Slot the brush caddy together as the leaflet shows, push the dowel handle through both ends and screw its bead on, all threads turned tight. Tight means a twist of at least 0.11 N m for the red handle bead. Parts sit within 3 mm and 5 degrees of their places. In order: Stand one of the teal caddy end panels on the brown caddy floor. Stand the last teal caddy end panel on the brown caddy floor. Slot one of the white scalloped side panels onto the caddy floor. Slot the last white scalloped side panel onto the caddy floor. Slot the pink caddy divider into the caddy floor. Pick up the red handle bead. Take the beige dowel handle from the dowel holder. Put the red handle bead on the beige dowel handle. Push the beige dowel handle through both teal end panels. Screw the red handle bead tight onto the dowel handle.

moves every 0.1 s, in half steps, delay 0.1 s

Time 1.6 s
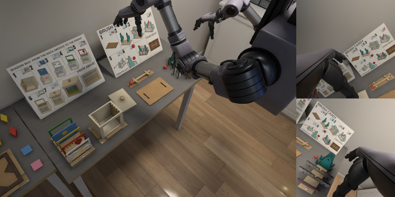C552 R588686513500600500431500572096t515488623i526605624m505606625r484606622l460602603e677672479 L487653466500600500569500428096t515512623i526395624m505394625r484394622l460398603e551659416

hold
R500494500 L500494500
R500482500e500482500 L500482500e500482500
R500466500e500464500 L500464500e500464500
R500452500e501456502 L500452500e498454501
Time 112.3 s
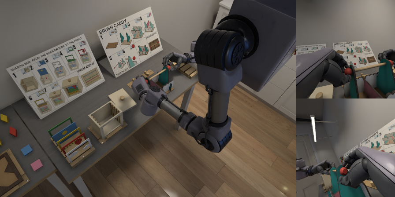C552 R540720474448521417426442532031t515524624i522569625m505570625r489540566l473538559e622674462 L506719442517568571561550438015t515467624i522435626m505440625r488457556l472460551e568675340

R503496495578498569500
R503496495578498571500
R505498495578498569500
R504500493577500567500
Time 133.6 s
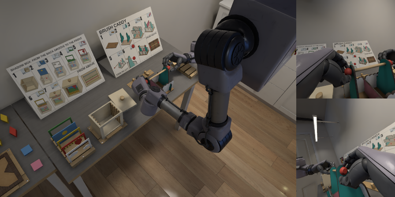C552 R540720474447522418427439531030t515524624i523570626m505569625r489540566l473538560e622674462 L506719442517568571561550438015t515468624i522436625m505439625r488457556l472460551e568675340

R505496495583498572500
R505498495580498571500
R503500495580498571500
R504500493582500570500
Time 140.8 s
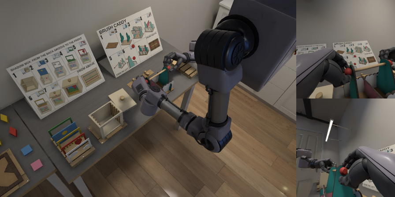C552 R540720474442529424441420515030t515524624i522569626m505569625r489540566l473538559e620673464 L506719442517568571561550438015t515468624i522436625m505440625r488457556l472460551e568675340

R501500498525498522500
hold
hold
R500500500 Lt504476491
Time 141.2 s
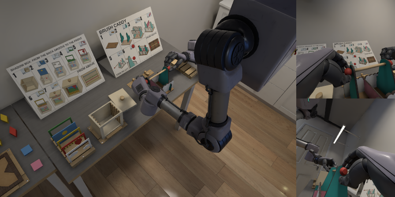C552 R540719474437532429453412501030t515524624i522569626m505569625r489540566l473538559e616671467 L506719442517568571561550438015t515468624i522436625m505440625r488457556l472460551e568675340

Rt500501500i500497500m500499500
R500500500498500499500t500504500i499494500m500495500
R501500502495500495500t500504500i499494500
R501500502494500493500t500504500i499495500m500495500
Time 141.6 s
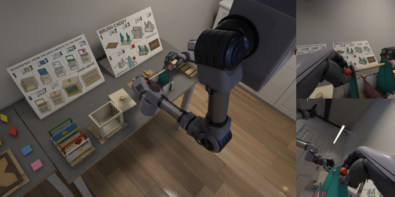C552 R540719474438532428452412502025t515526624i522565626m505566625r489540566l473538559e616671467 L506719442517568571561550438015t514468624i522436625m505439625r488457556l472460551e568675340

R500500500491500492500t500504500i500498499m500495500
R498502501481500483500t500504500
R499502502469500471500t500504499i500494499m500498499
R499504502453500457500t502513496i499489497m500495497r500500497l500500498
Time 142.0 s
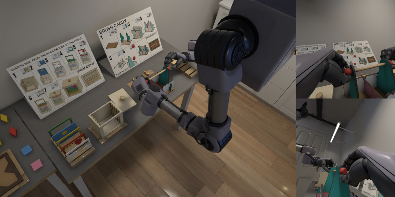C552 R540719474442530425443419512019t515529625i522564625m505562626r489540566l473538559e617672466 L506719442517568571561550438015t514468624i522436625m505439625r488457556l472460551e568675340

R498506501437500445500t503519493i499486496m500493496
R498506501433502440500t503519493m500493497r500500497l500500497
R498506501433502438500t504520493i499485495m500493497r500500497
R500506500431500439500t504522493i499484495m500492497l500500498
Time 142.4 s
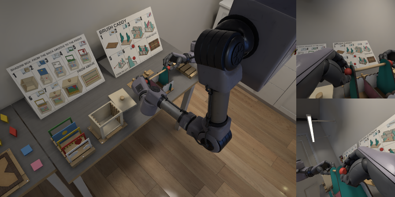C552 R540720474451514414417462541016t514531623i522563626m505560624r489540563l473538557e623674460 L506719442517568571561550438015t514468624i522436625m505439625r488457556l472460551e568675340

R499506498431500441500t504521493r500500497l500500498
R501506498431500439500i499485495m500493497r500500497l500500498
R501506498435500439500t505518494i499488496m500494498l500501498
R501504498447500453500t505516495i499489496m500495498r500501497l500501498
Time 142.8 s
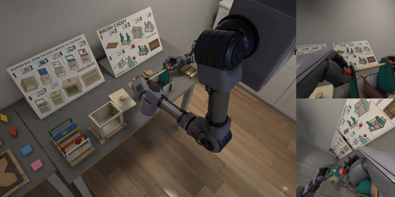C552 R540720474453491412414526544015t513531624i522562626m505560624r489540559l473538554e629676454 L506719442517568571561550438015t514468624i522436625m505439625r488457556l472460551e568675340

R499502498461502465500t505515495m500496498l500501498
R500500500480500481500t504511497i499490497m500498499l500501498
R500500500494500493500t503508498i499492498m500500499r500501499
Rt503510497i499491497l500501499
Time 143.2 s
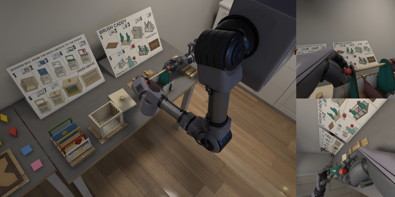C552 R540720474449481416423554534016t515530624i522563626m505560624r488541557l472539552e630677451 L506719442517568571561550438015t514468624i522436625m505439625r488457556l472460551e568675340

Rr500502499
Rt503512497i499490497m500498500
Rt503514496i499489497m500497500
Rt503515495i499488496m500497499
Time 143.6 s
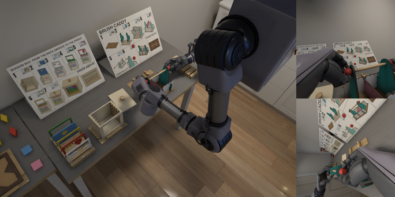C552 R540720474449481416423554535016t515530624i522563626m505560624r488543555l472540551e630677451 L506719442517568571561550438015t514468624i522436625m505439625r488457556l472460551e568675340

Rt503516495i499487496m500496499
Rt504518495i499486496
R500500500495500497500t504519494i499485495m500495498
R499500498490500493500t504520494
R499500498486500487500
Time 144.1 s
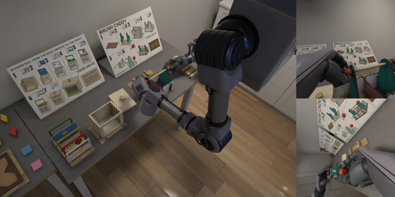C552 R540720474449480417424555534015t515531624i522562626m505559624r488543555l472540551e630677451 L506719442517568571561550438015t514468624i522436625m505439625r488457556l472460551e568675340

R501500498481500483500m500495498
R499500498481498483500t504520493 Lt506474490i498522491
R499500498481498485500
R499502498478500479500t505522493i499485495m500494498
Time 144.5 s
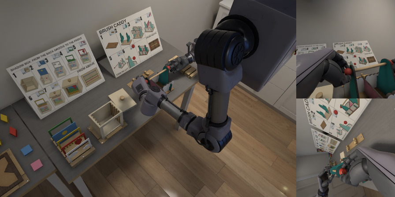C552 R540720474446476419431567526015t515531624i522562626m505559624r488543555l472540551e630677450 L506719442517568571561550438015t514468624i522436625m505439625r488457556l472460551e568675340

R501502498471500473500t505520493m500495498 Li498523491
R501500498467500472500t505521493m500494498
R499500498467500472500t504520493m500495498
R501500496467500472500
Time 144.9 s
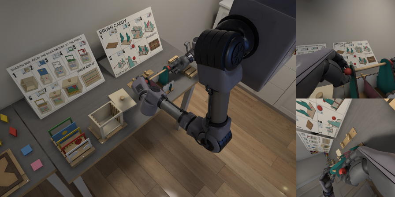C552 R540720474441470425445583510015t515531624i522562626m505559624r488543555l472540551e630677450 L506719442517568571561550438015t515468624i522436625m505439625r488457556l472460551e568675340

R501500496467500470500t504521492
R501500498467498472500t505524491i499483494m500493497
R499498498469498471500t506527489i498482493m500491496
R499498498467500470500t506528489i498481493
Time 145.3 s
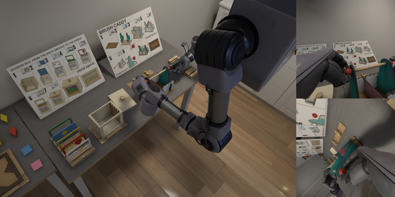C552 R540720473434466433464593488015t514531624i522562626m505560625r488543555l472540551e629677450 L506719442517568571561549438015t515468624i522435625m505439625r488457556l472460551e568675340

R501498496467500470500
R501498496467498472500t507528489
R499498498467498472500
R499498498467500472500t510528488m500490495
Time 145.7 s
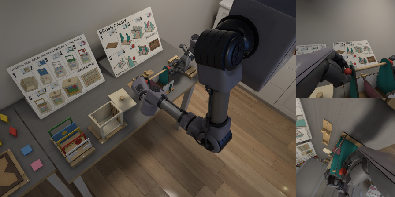C552 R541720473426466442486592465014t512531624i522561626m505560625r488543555l472540551e628677451 L506719442517568571561549438015t515467624i522435626m505439625r488457556l472460551e568675340

R501498496468500474500
R499498498476500480500 Lt503475491
R500500500500500500500 L500500500500500500500
hold
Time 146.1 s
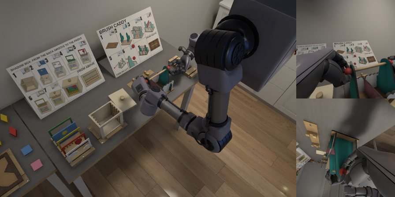C552 R541720473420469449503584445014t511531623i522561626m505560625r488543555l472540551e626677453 L506719442517569571561549438015t516467624i522434626m505439625r488457556l472460551e568675340

hold
Rt511528489
hold
hold
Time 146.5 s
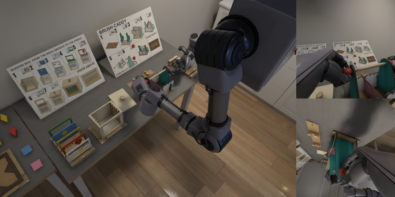C552 R541720473421469448500586449014t513532623i522561626m505560624r488543555l472540551e627677452 L506719442517569570561549437015t516467624i522434626m505439625r488457556l472460551e568675340

hold
Rt510527489i499483493m500491496 Lt502477491i498519493
Rt505513496i499491497m500496498 Lt501489497i499511497m500502500
Rt499500500i500499500m500501500 Lt500501500i500501500m500500499
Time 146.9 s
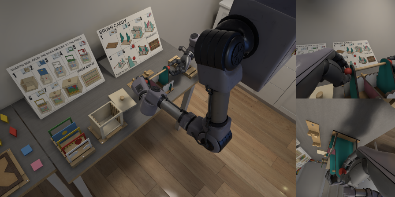C552 R541720473421469448500586449014t514531624i522561626m505559624r488543555l472540551e627677452 L506719442517569570561549437015t516467624i522434626m505439625r488457556l472460551e568675340

Rt500499500i500501500 Li500500499m500500499
Lt500501500i500500499m500499500
Rt501500500i500501500m500501500 Li500499500
Rt501499500i500501500m500502500 Lt500501500i500499500m500498500
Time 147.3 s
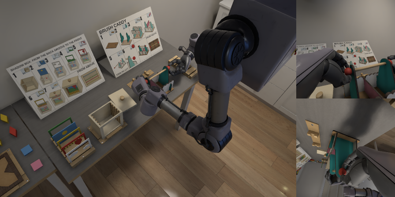C552 R541720473421469448500586448018t513529624i522563626m505560624r488543555l472540551e627677452 L506719442517569571561549437019t515469624i522432626m505438625r488457556l472460551e568675340

Rt501495499i501505499m500506500r500499501l500500501 Lt500505500i500496500m500493500r500500501l500500501
Rt501493500i501508499m500508501r500498505l500499504 Lt500510500i501494500m500489500r500501505l500501504
Rt501495501i501506500l501498505 Lt500510500i501494500m500490500r500503506l501503505
Rt501499501i500502500r500499505l501498506 Lt500506500i500497500m500495500r500502507l501502506
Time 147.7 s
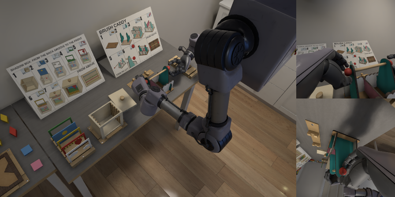C552 R541720473421469448500586448030t514524624i523570625m505567625r488542558l472539554e626677452 L506719442517569571561549438033t515476624i523427626m505429625r488458559l473461553e568675340

Ri500499500r500499505 Li500500499m500499500r500501505l500501505
Rm500501500r500499505l500500503
R508500506 L492500494i500501500r500500502
R519498517l500500501 L481498485
